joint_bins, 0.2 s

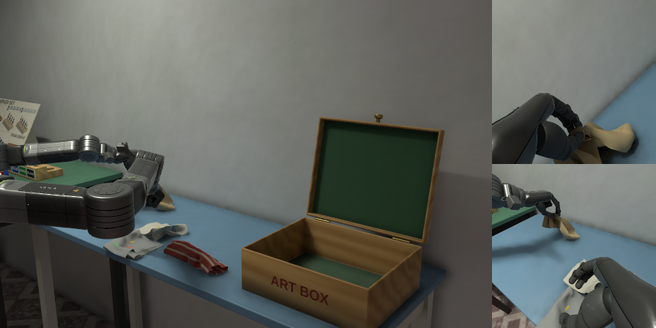R joints 94 65 -82 104 104 -50 32, 522 -193 128, -22 55 -81, 96 26 -8, 47, tips 15 16 124, 24 78 125, 6 78 125, -10 40 66, -21 39 59. L joints 89 21 -77 68 33 -41 49, 769 56 122, 45 -13 -88, -85 24 -47, 1, tips 17 -41 122, 23 -58 125, 7 -57 125, -10 -43 56, -22 -41 51. Torso joints 174. Base. Camera -372 -1360 615, 75 62 -25, 64 -77 -1

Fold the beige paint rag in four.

123 129 131 127 134 138 127 128 128 128 128 128 128 128 128 128 128 128 128 128 128 128 128 132 133 131 140 132 118 127 1 128 128 128 128 129 128 128 128 128 128 128 128 128 128 128 128 128 128 128
